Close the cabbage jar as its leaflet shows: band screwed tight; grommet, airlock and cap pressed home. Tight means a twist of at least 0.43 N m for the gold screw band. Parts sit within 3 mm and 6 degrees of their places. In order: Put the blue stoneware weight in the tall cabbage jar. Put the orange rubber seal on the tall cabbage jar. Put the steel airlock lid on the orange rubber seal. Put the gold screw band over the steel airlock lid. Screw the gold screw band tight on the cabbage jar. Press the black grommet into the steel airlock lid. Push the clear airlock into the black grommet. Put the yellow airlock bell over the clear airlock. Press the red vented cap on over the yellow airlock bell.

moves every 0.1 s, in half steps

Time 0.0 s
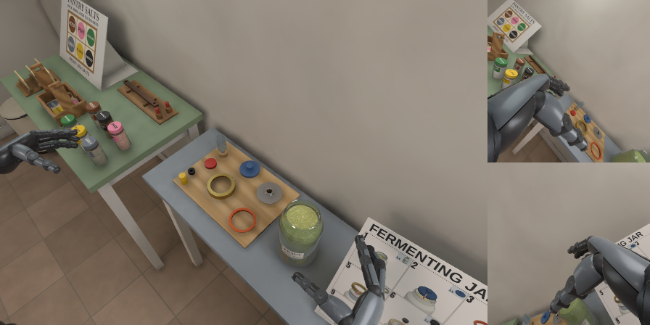C551 R528629299467522592590479537096t517487622i529606624m506607625r482607621e516676174 L384635374594533502506490401096t517513622i529394624m506393625r482393621e313668280

hold
R500496500 L500496500
R500484500e500484500 L500484500e500484500
R500468500e499466498 L500468500e500466500
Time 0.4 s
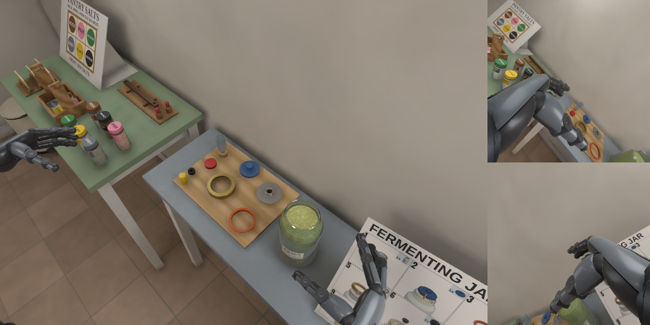C551 R528627299467522592590479537096t517487622i529606624m506607625r482607621e517675174 L384632374594533502506490401096t517513622i529394624m506393625r482393621e313666280

R499454498e501456502 L500454500e500456500
R499446498e508454504 L499446498e498452504
R500452500e505456504 L500452500e498456504
R501460502e500460500 L500460500e500460500
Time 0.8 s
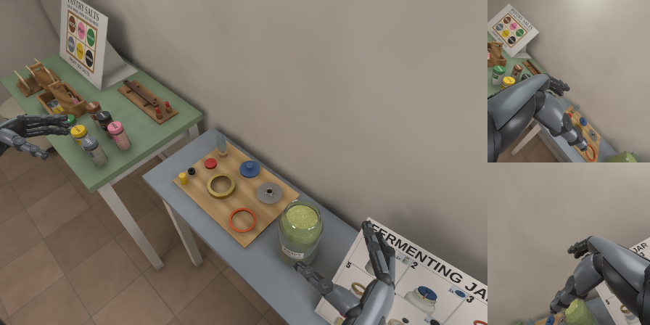C551 R528617299467522592590479537096t517487622i529606624m506607625r482607621e518665174 L384622374594533502506490401096t517513622i529394624m506393625r482393621e313656280

R500462500e497460499 L500462500e502462499
R500460500e499460498 L500460500e502460499
R500458500e500458500 L500458500e500458500
R500460500e499458498 L500460500e500458500
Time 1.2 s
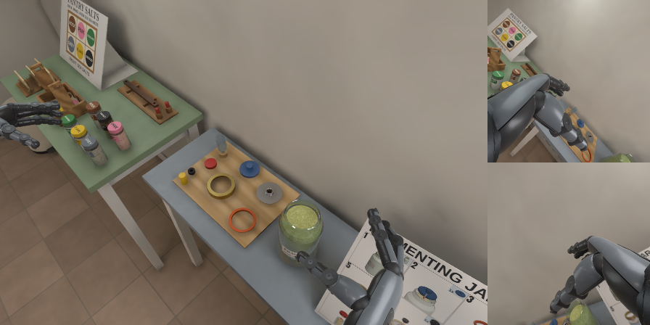C551 R528607299467522592590479537096t517487622i529606624m506607625r482607621e517656174 L384612374594533502506490401096t517513622i529394624m506393625r482393621e313648280

R500468500e492462496 L500470500e501464494
R500484500e492478496 L500484500e503478493
hold
hold
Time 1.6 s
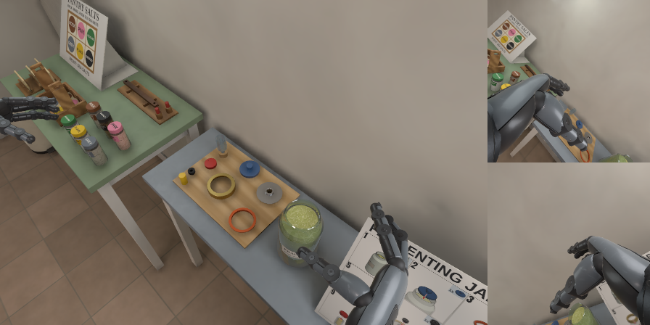C551 R528604299467522592590479537096t517487622i529606623m506607625r482607621e516651173 L384609374594533502506490401096t517513622i529394624m506393625r482393621e313642279

hold
R500498500
hold
B503500493
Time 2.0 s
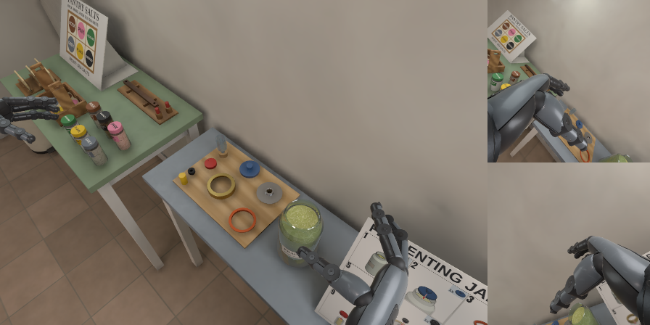C551 R528604299468522592590479537096t517487622i529606623m506607625r482607621e516651174 L384609374594533502506490401096t517513622i529394624m506393625r482393621e313643280

B510500479
R503502501 L504500502 B519499460
B526499445
R510504503 L511502504 B530498438
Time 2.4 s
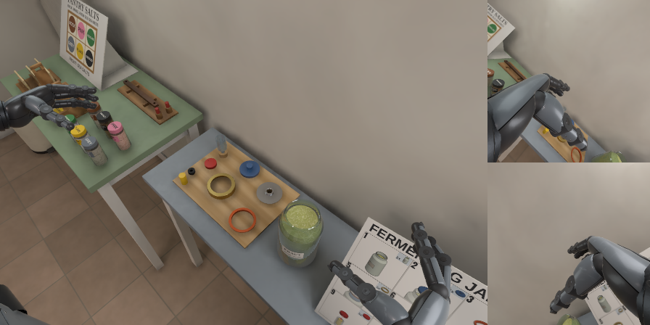C551 R541604291479522595594478525096t517487622i529606623m506607625r482607621e514651169 L408609384594533490493490401096t517513622i529394624m506393625r482393621e323642295

L507500502 B530498439
B527499446
B521499460
B512500477
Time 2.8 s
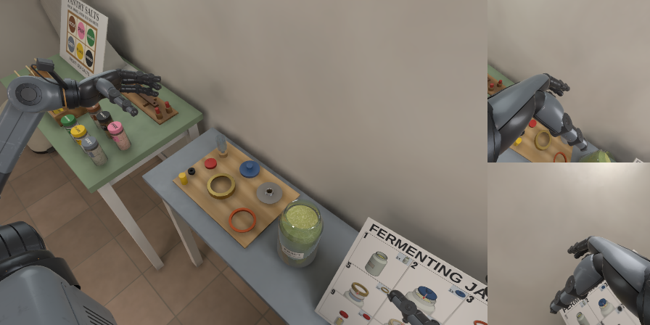C551 R557605279494522597597479511096t517487622i529606623m506607625r482607621e511651162 L440609391591533476478490403096t517513622i529394623m506393625r482393621e343642319

R494498500 L493498496
L490498497
R493496499
hold
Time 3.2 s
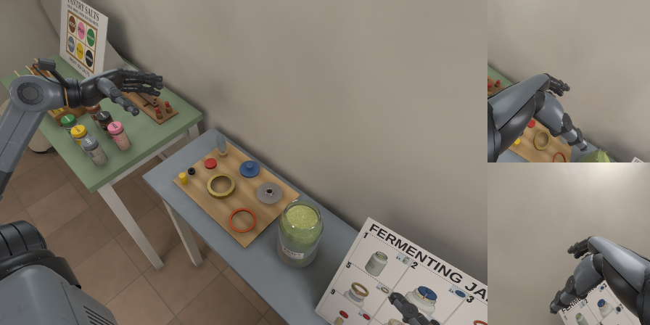C551 R556604279494522597597478511096t517487622i529606623m506607625r482607621e511651162 L438609391591533476478490403096t517513622i529394624m506393625r482393621e345642320

hold
hold
hold
R498498499
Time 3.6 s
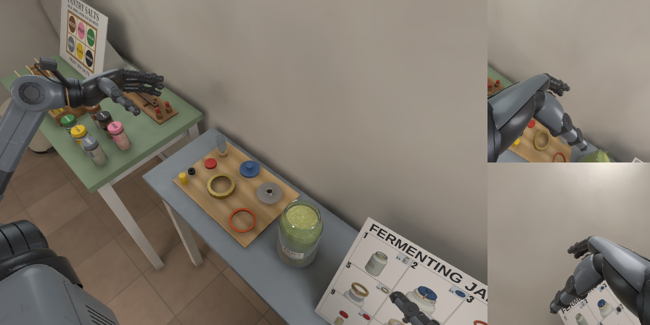C551 R557604279494522597597479511096t517487622i529606623m506607625r482607621e511651162 L439609391591533476478490403096t517513622i529394623m506393625r482393621e345643320

hold
hold
Rt500499500i500501500
Rt500494498i501507497m500504498r500502499
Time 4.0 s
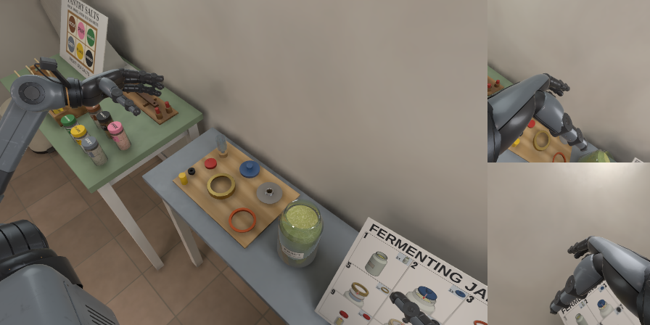C551 R557604279494522597597479511096t517486622i529606623m506607625r482607621e511651162 L439609391591533476478490403096t517513622i529394623m506393625r482393621e345643320

Rt500486492i502514492m500512493r499508496
Rt500480487i502521485m500519487r498516490
Rt500483488i502517487m500518486r498517488
Rt500490492i501511490m500512490r499511491
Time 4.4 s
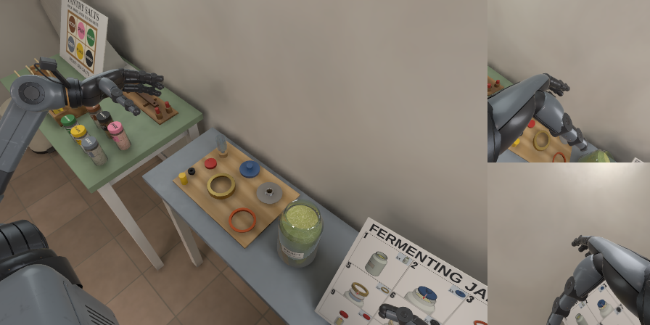C551 R557604279494522597597479511096t517466609i531627610m506627610r480624610e511651162 L439609391591533476478490403096t517513622i529394623m506393625r482393621e345643320

Ri501505495r499507493
Rr499506495
hold
hold
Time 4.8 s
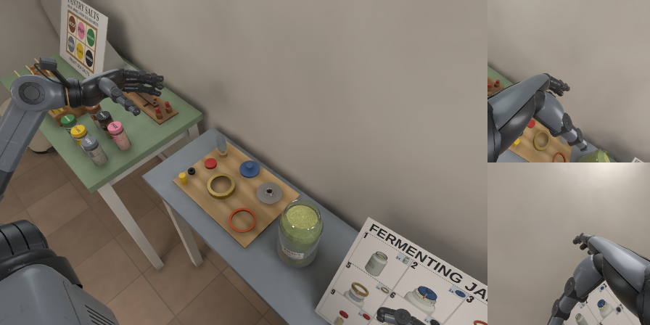C551 R557604279494522597597479511096t517463607i532630607m506631608r479631604e511651162 L439609391591533476478490403096t517513622i529394624m506393625r482393621e345643320

Lm500512501r501507501
Lm500543489r503532498
Li500501500m500558465r505560475
Lm500542456r504555450
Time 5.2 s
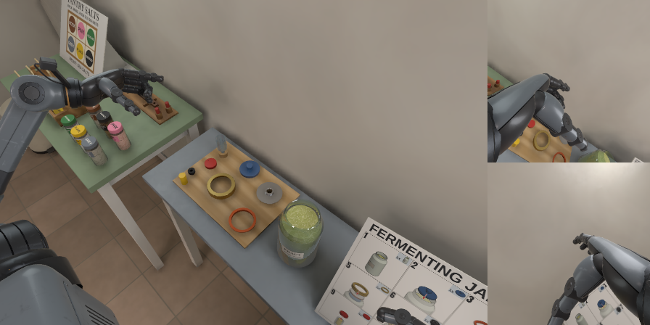C551 R557604279494522597597479511096t517463607i532630607m506631608r479631604e511651162 L439609391591533476478490403075t517513622i529395624m506447601r486445607e345643320

Lm500518468r502529455
hold
Lm500502493r500501493
Lr500500495
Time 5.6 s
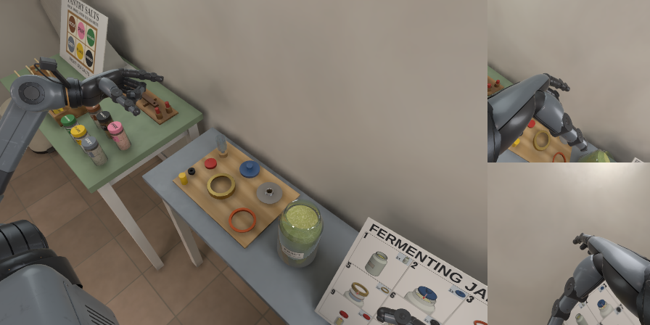C551 R557604279494522597597479511096t517463607i532630607m506631608r479631604e511651162 L439609391591533476478490403071t517513622i529395624m506456577r487461570e345642320

Lm500500497r500499496
R493498505502496501500
R484496513505492504500
R472492521506486505500
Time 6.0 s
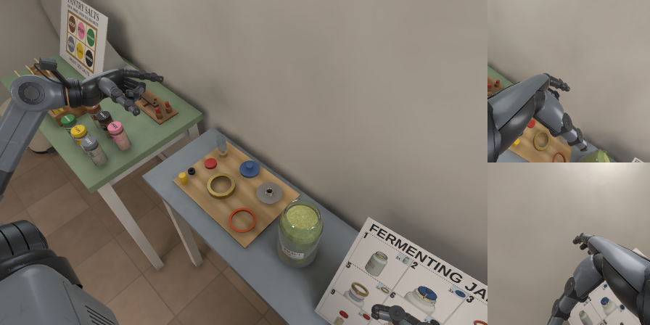C551 R554604281490520597597480514096t517463607i532630607m506631608r479631604e511651162 L439609391591533476478490403071t517513622i529395624m506456575r487460567e345642320

R459486528508480509500e515492504
R448484535513474513500e519490505
R438480537514470517500e522490511
R430476538516466521500e525490513
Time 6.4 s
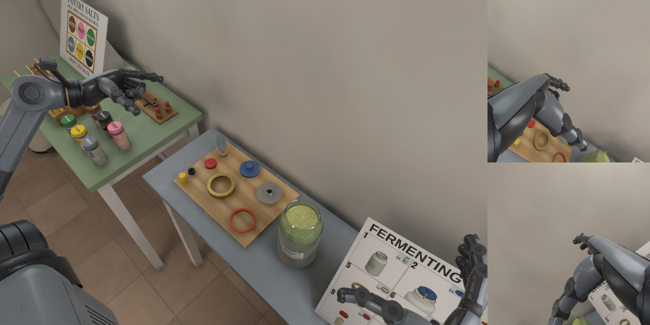C551 R541599288468509594594489532096t517463607i532630607m506631607r479631604e515649164 L439609391591533476478490403071t517513622i529395624m506456575r487460567e345643320

R425470537518462525500e528486513
R424466536520460529500e531486516
R425462531520460535500e533484520
R432460529521460541500e535484524
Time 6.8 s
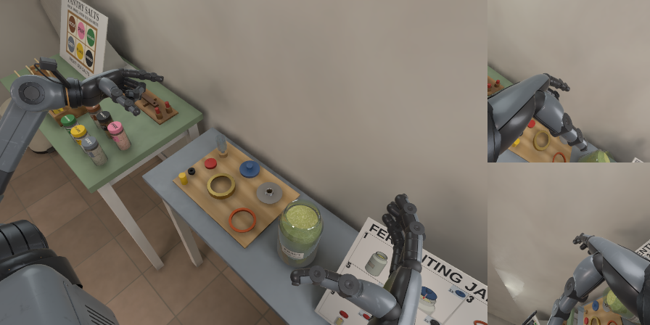C551 R524591295443485581581504558096t517463607i532630607m506631607r479631604e522646167 L439609391591533476478490403071t517513622i529395624m506456575r487460567e345642320

R445458529521464546500e537484528
R465458530522470549500e536486532
R482466534523480548500e535490537
R498478540522492542500e532496542
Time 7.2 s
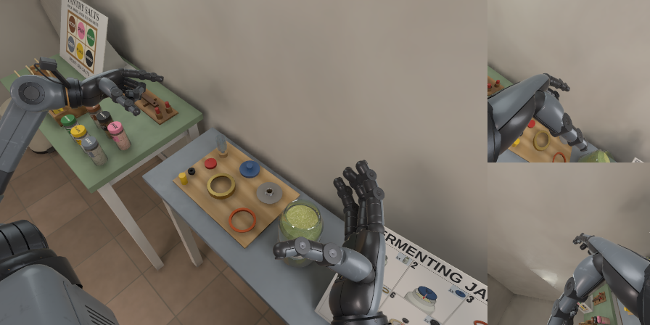C551 R517582301440452564564519575096t517463607i532630607m506631607r479631604e530642174 L439609391591533476478490403071t517513622i529395624m506456575r487460567e345642320

R507490548521502538500e532500550
R512502554517510532500e529500555
R511518559511518527500e530498558
R504534561502522523500e527496561
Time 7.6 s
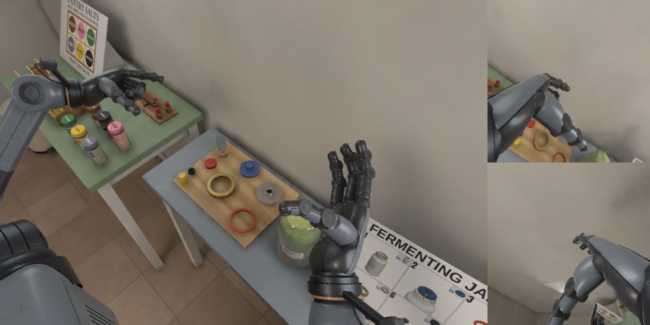C551 R520583313459433562565526571096t517463607i532630607m506631607r479631604e537643187 L439609391591533476478490403071t517513622i529395624m506456575r487460567e345642320

R497550563495526519500
R490564562487528513500
R484576557481528507500e525484564
R479586550475528502500e522480565
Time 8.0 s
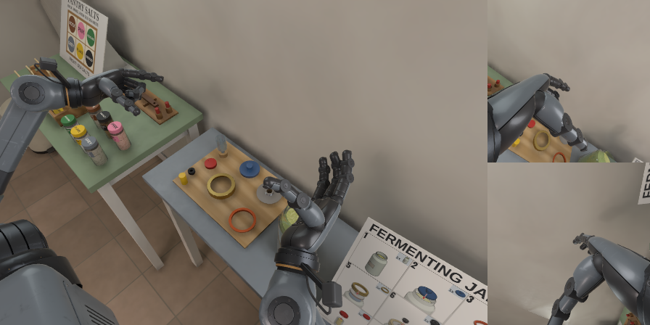C551 R518598327478438575576538553096t517463607i532630607m506631607r479631604e542641201 L439609391591533476478490403071t517513622i529395624m506456575r487460567e345642320

R476594542468528497500e520478563
R473600532465528492500e517478561
R475600521462526487500e514474558
R478596508461526481500e511474553
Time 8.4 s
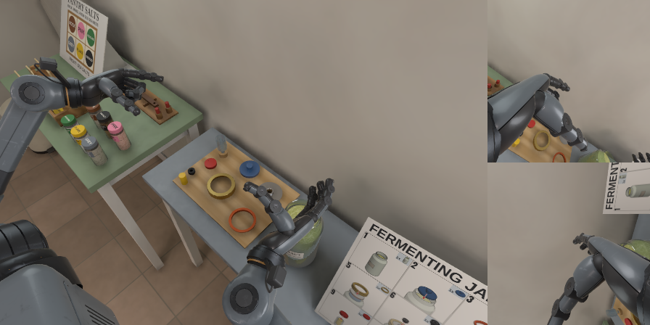C551 R513621333491462592587542525096t517463607i532630607m506631607r479631604e545637214 L439609391591533476478490403071t517513622i529395624m506456575r487460567e345643320

R484592497461524478500e509472549
R489584488462522477500e506472546
R494576482465522473500e505474541
R499564479469520472500e502474538
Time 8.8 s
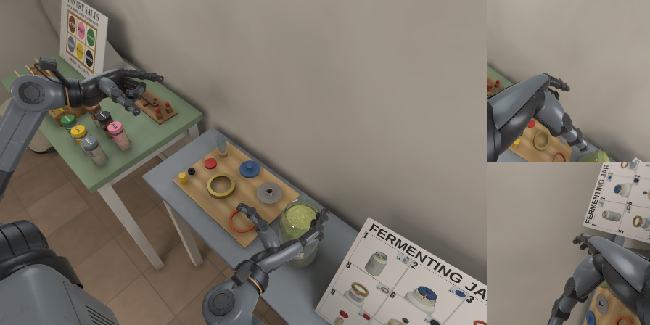C551 R512640330503489599596526500096t517463607i532630607m506631607r479631604e546631224 L439609391591533476478490403071t517513622i529395624m506456575r487460567e345643320

R504554477472518474500e502476533
R506544477475516477500e502480525
R508534478479512478500e501482521
R508526481484510482500e500484518
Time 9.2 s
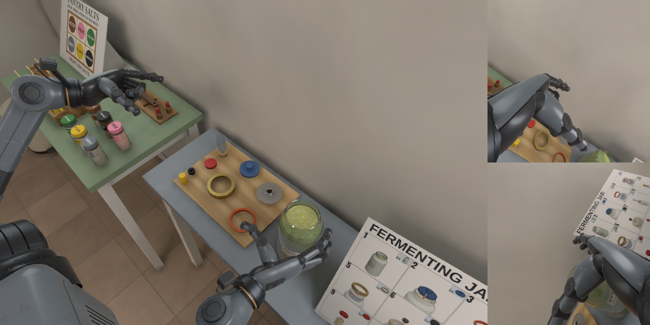C551 R513649325513504599599507486096t517463607i532630607m506631607r479631604e547626230 L439609391591533476478490403071t517513622i529395624m506456575r487460567e345642320

R506518484487508487500e499490514
R503512490490506490500e498494512
R502506494e499494507
hold
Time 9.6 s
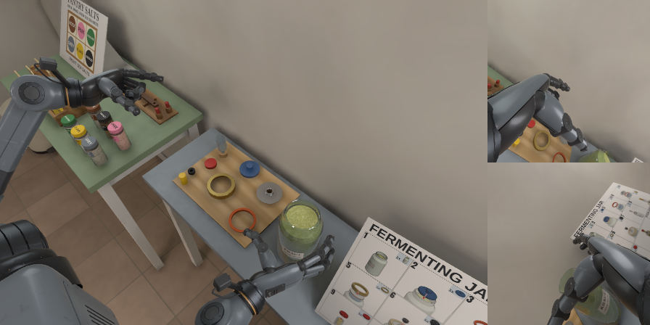C551 R514652323517508598599500483096t517463607i532630607m506631607r479631604e547624232 L439609391591533476478490403071t517513622i529395624m506456575r487460567e345643320

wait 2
L500498500498500499500
L501494506498496493500
L501488514494492485500
L502480523489486475500
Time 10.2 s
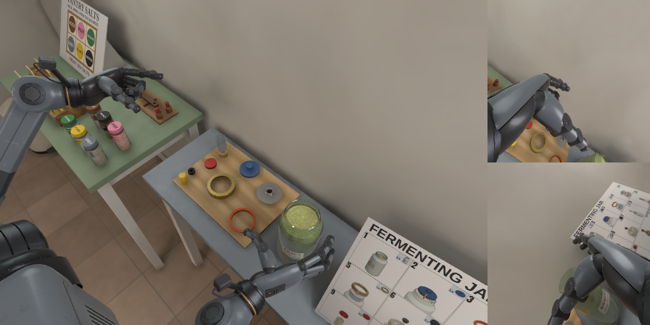C551 R514652323517508598599500483096t517463607i532630607m506631607r479631604e547624232 L439608392594527478480489403071t517513622i529395624m506456575r487460567e346644320

L503470531484482463500
L501462537479480454500
L497456544476478444500e533544501
L489452551471476435500e543552502
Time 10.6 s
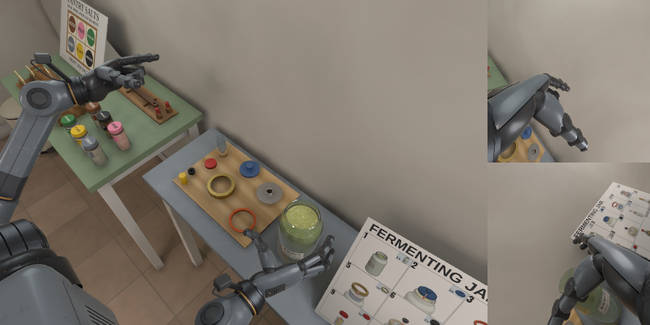C551 R514652323517508598599500483096t517463607i532630607m506631607r479631604e547624232 L439598401599492490489480403071t517513622i529395624m506456575r487460567e351651320

L481452554466478422500
L473452555463480413500
L465456554460484404500
L458466554459490396500e574556504
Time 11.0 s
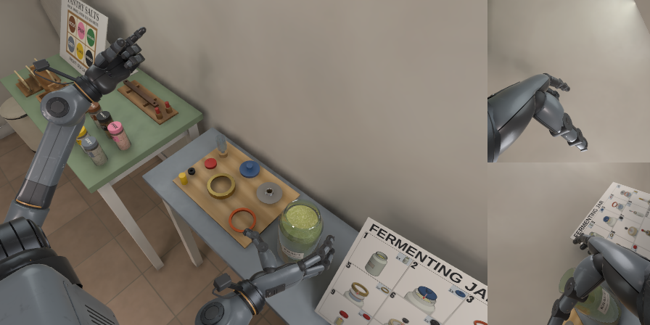C551 R514652323517508598599500483096t517463607i532630607m506631607r479631604e547624232 L432586414574434514483462409071t517513622i529395624m506456575r487460567e362662321

L455480551459496386500e591558506
L456496547462502380500e594550505
L461514538463506376500e597542505
L472532531467510371500e606536504
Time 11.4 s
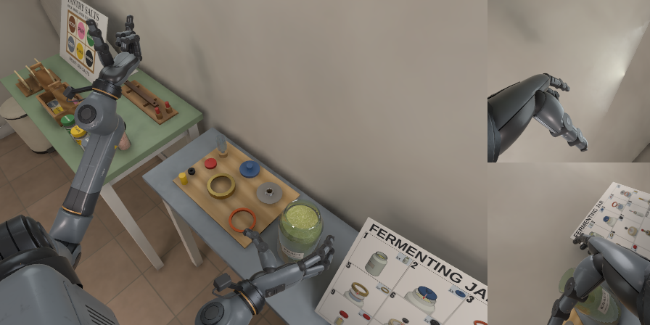C551 R514652323517509598599500483096t517463607i532630607m506631607r479631604e547624232 L419584425499407538448468421071t517513622i529395624m506456575r487460567e382673322

L486542520475514367500e611526504
L504556511479516366500e612518502
L516572508479518363500e612510499
L530592514477518359500e608500498
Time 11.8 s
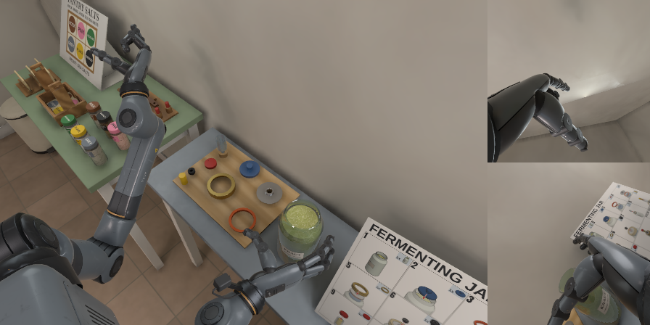C551 R514652323517508598599500483096t517463607i532630607m506631607r479631604e547624232 L416598429429456555432522430071t517513622i529395624m506456575r487460567e406678323

L542620524469518355500e599492499
L560648531461516353500e587486499
L582656526454514364500e572484500
L599646512450510381500e561484501
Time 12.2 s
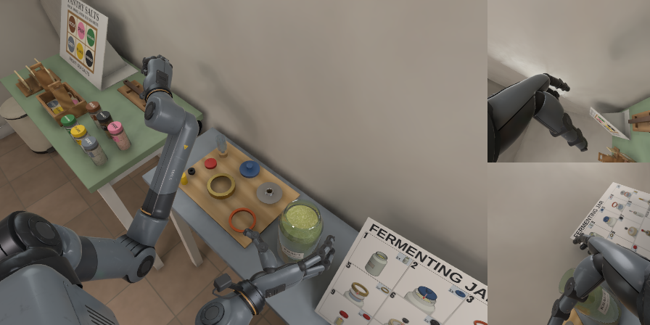C551 R514652323517508598599500483096t517463607i532630607m506631607r479631604e547624232 L429632435440551562472559424071t517513622i529395624m506456575r487460567e425675323

L612628494448506397500e554484501
L617606478447504410500e548482501
L616586466447502423500e541482500
L610566458450500435500e537484499
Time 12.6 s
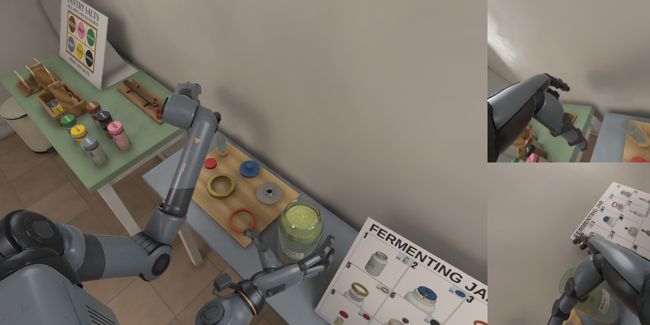C551 R514652323517508598599500483096t517463607i532630607m506631607r479631604e547624232 L453656432489592538502539408071t517513622i529395624m506456575r487460567e435672322

L599550455454500449500e533486498
L584536455461500460500e527488499
L570526459466500469500e521490499
L552516468474500478500e516492500
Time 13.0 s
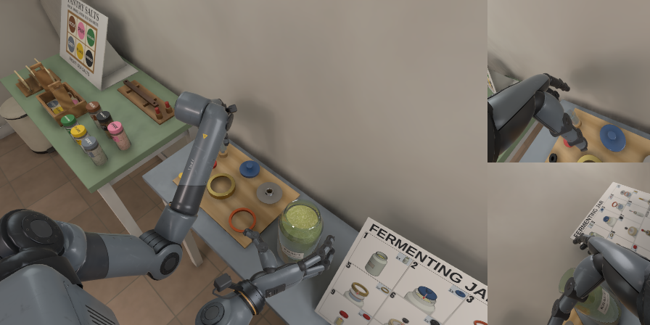C551 R514652323517508598599500483096t517463607i532630607m506631607r479631604e547624232 L477667420527596505511502401071t517513622i529395624m506456575r487460567e441669322

L533508478483502486500e510494500
L516504487491502492500e506496499
Le503498500
hold
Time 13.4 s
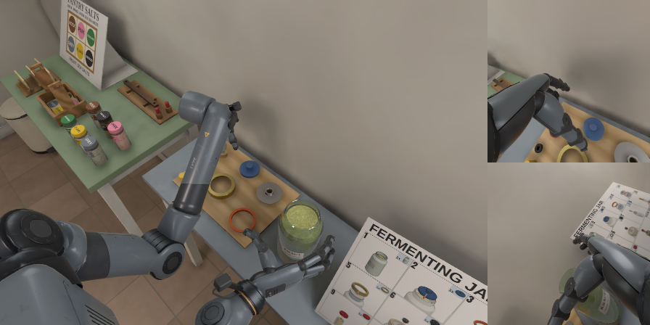C551 R514652323517508598599500483096t517463607i532630607m506631607r479631604e547624232 L482668417534594497510493401071t517513622i529395624m506456575r487460567e443668322

hold
hold
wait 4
R502530504t500503502i499494504m500496503r501495504 L500528500t500496501i499509501e473514501
R504564508498502499500t500507507i499493505m500491508r501490508 L500558500t500491502i499514502e445528501
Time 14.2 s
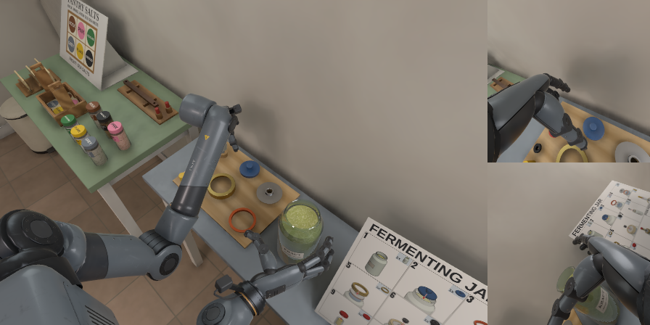C551 R515656324517508598598500483096t517465608i531627609m506629609r480628606e546625233 L482672417533594497510493401065t517510623i528401625m506456575r487460567e440670322

R504588511t500510509i499494505m500490509r501494505 L502584501498498499500t500490501i499515501e428532500
R503596513t500503503i500496503m500495504r501495504 L506592499t500488500i499513500e423528502
R502586510t500503502i500496503m500497502r500496503 L510582498t500488500i499511500e431520505
R503566505i500499500 L514562496t500488500i499511500e447510508
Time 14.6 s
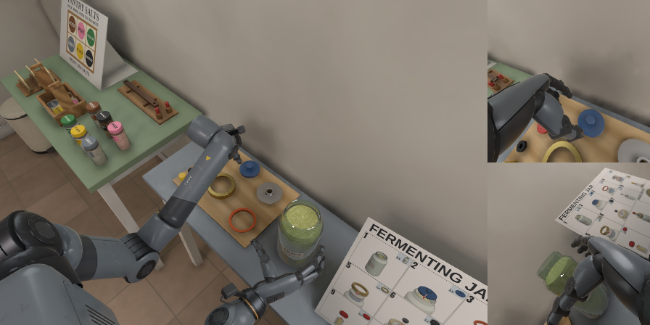C551 R515675326518508598598499482096t517472614i531621614m506621616r481621612e542635236 L484690417534594497511492401042t517495624i527418625m506456575r487460567e425675323

R503536503t500507504i500497501m500497501 L508534496t500487500i499511500e469504506
Rt500501501i500498502m500499500 Lt500488500i500505500
R500500500499500502500t500503501i500499501m500498500 L500500500t500490500i500504500
Rt500496498i500502499m500501500 Lt500496499i499509498m500500499r500500499
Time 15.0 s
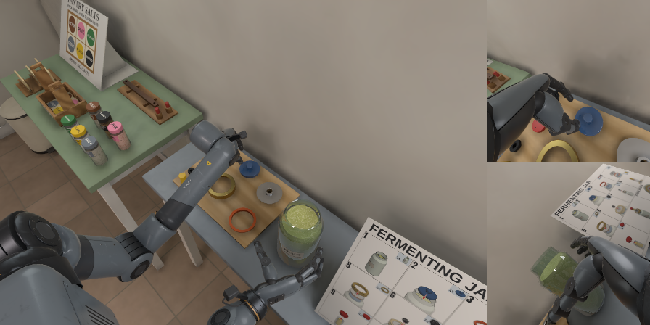C551 R516678327518509598598500482096t517476617i531619615m506619617r481620613e541637236 L484693417534594497511492401023t517481624i526427625m506456575r487460567e421676324

Rt500499499i500500501m500501500 Lt500503500i500502500m500500499r500500499
Rt500498499 Lt500499500m500500501r500501500
R506504508500504500500 L507508495t500491499i499507499m500500499r500500499e494502501
R519510524500514500500 L520522488501502498500t500498500i500499500m500500501r500500501e486502504
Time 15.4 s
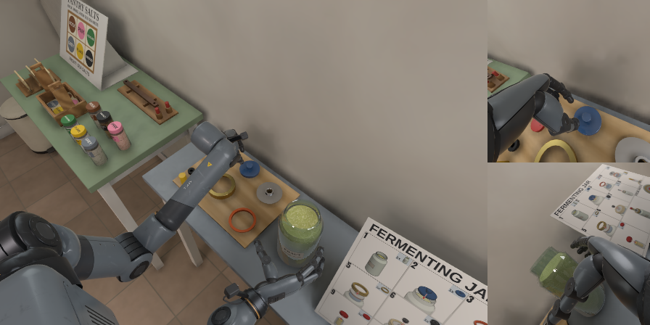C551 R516678327519509598598500481096t517473615i531619616m506620617r481620613e540637237 L485693416534594497511492401019t517479623i526431625m506456575r487460566e421676324

R528514536500516500500 L527534486t499500500e479502506
R527512540 L525542492t500502501r500500501e478498511
R520510535 L518540494e484498510
R515506526 L512530495500500500500m500500499
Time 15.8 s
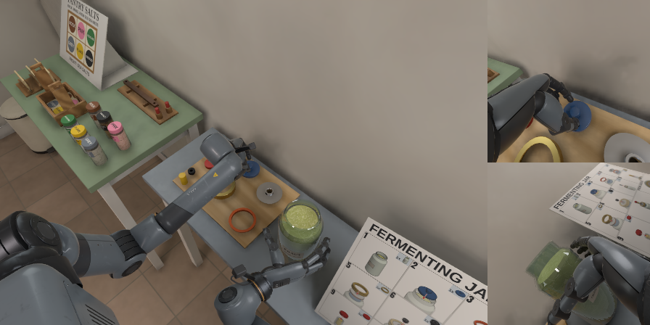C551 R522681336526509596597500474096t517473615i531619616m506620617r481620613e537639241 L490702414534594497510493401021t517479624i526428625m506456576r487460567e417676325

R513504519 L508518496
R510504519 L503508500
R507504516
hold
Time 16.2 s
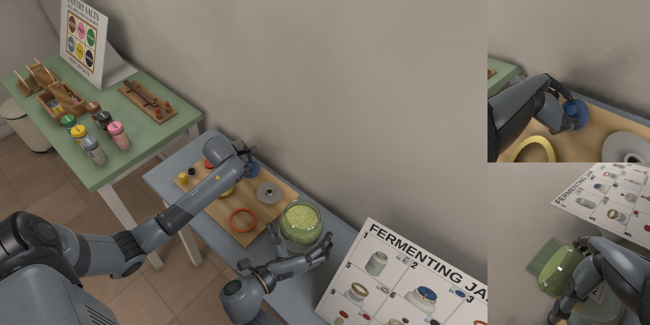C551 R524682340526509596597500474096t517473615i531619616m506620617r481620613e536640243 L491704414534594497510493401021t517479624i526428625m506456575r487460567e417676325

hold
L501498498
hold
hold
R498500499t500502501i499495503m500498502r500497502 Lt500496500i500502500
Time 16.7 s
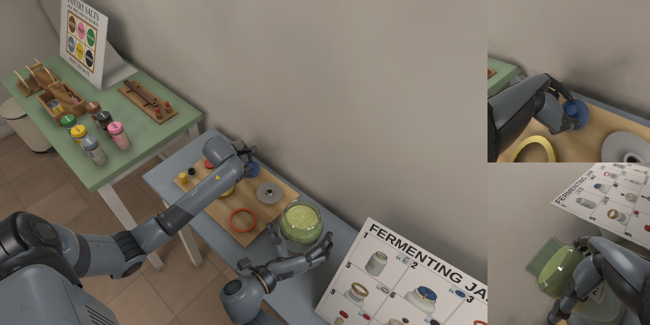C551 R524682340526509596597500474096t517473615i531619616m506620617r481620613e536639243 L491704414534594497510493401021t517479624i526428625m506456575r487460567e417676325

R495500496t500508503i499490506m500492505r501492505 Lt500491500i499508500
Rt500512505i499487507m500488507r501488507 Lt500497500i500504500
Rt500510505i499487506m500488506r501489505 Lt500490498i499510498m500500499r500500498
Rt500507504i500500499m500489503r501489503 Lt500498500i500502500m500500501r500500499
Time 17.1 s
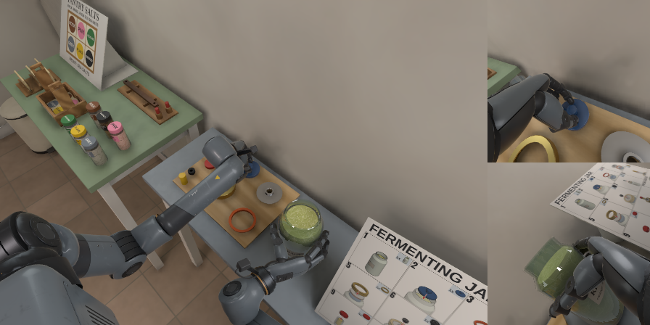C551 R524682339526509596596500474096t517484620i529610622m506609624r482608620e536640243 L491704414534594497510493401010t517472624i525435624m506456574r487460567e417676325

Rt500502501i500502499m500501500r501490501 Lt500497500i500503500m500500501
Rt500510502i499487505m500493501r500497501 L496500502t501493498i500507498m500500499
R495500503t500525504i498477507m500487501r500494502 Lt502479493i498520492m500500497r500499498
Rt500535503i498471506m500483501r501491502 Lt504470487i498528486r500500497
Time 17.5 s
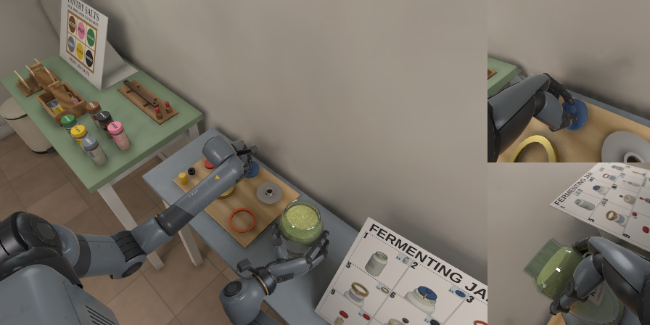C551 R524682339527509596596499473096t517486621i529608623m506606624r482605620e536640243 L491704414534594497510493401005t516468623i525438624m506456573r487460565e417676325

Rt501535503i498473506m500485501 Lt504473489i498526488m500500497r500500497
Ri498475505 Li498526488m500500497r500500497
Ri498475505 Lt507476491m500500497r500500497
Ri498475505 Lt508478492i498523490m500500497r500500497
